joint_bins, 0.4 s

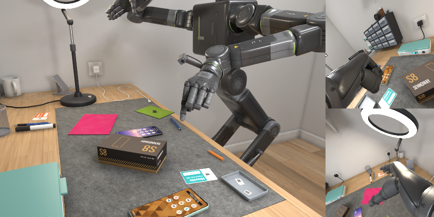R joints 100 38 -68 127 -128 94 -42, 473 -59 424, 47 62 -62, 79 -62 -2, 96, tips 15 -12 123, 21 106 124, 4 106 125, -13 107 122, -28 104 102. L joints 28 85 -45 116 8 -63 106, 476 507 156, 44 19 -88, -63 -64 -45, 0, tips 21 -44 80, 17 -48 125, 6 -44 74, -10 -41 66, -22 -39 60. Torso joints 279. Camera 765 1015 377, -39 -86 -32, -91 41 1

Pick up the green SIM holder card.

128 128 128 128 128 128 128 255 128 128 128 128 128 128 128 128 128 128 128 128 128 128 128 107 119 113 115 98 112 138 0 128 128 128 128 128 128 128 128 128 128 128 128 128 128 128 128
